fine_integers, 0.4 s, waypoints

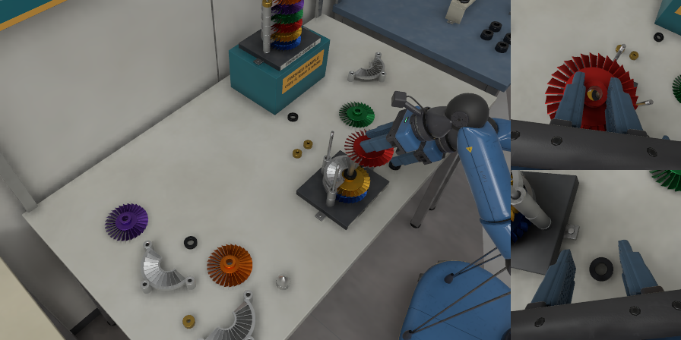R 468 -115 57, 71 7 -71, 10 -100 0, 52. L 527 61 249, 71 1 -71, 1 -100 -1, 27. Base. Camera 425 783 1004, 30 -54 -78, -88 -48 -1
46792,-11486,5655,-28666,-1420,-11909,5179,52724,6136,24885,-28957,-126,-11957,2722,0,0,0

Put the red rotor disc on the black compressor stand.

46768,-11640,2160,-28656,-1422,-11915,1179,55758,3810,24270,-28953,-110,-11961,26,-34,-52,8
